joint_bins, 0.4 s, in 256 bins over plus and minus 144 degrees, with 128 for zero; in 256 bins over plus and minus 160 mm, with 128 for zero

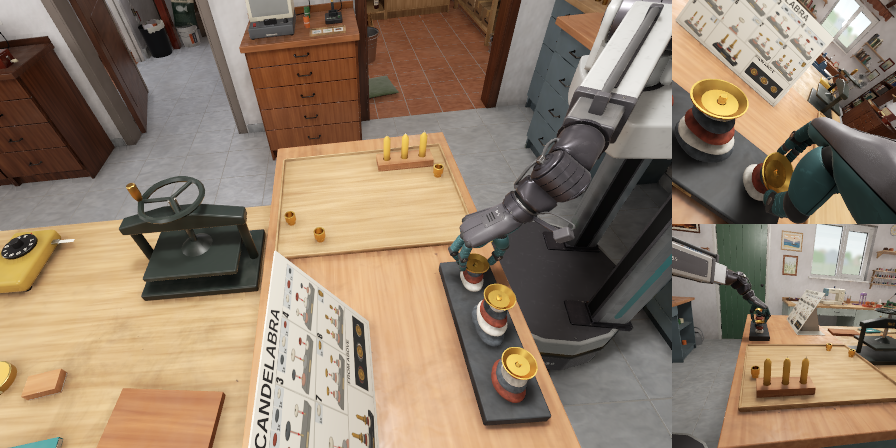R joints -59 79 43 -32 -57 60, 421 479 902, 1 0 -100, 98 20 1, 46, tips 14 14 122, 24 75 123, 6 75 123, -8 29 64, -17 31 56. Torso joints 697. Base. Camera 580 977 1532, 17 -67 -72, -98 -15 -9

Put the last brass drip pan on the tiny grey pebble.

128 128 128 128 128 128 125 127 111 132 129 137 129 128 138 131 128 128 128 128 128 127 128 128 128 128
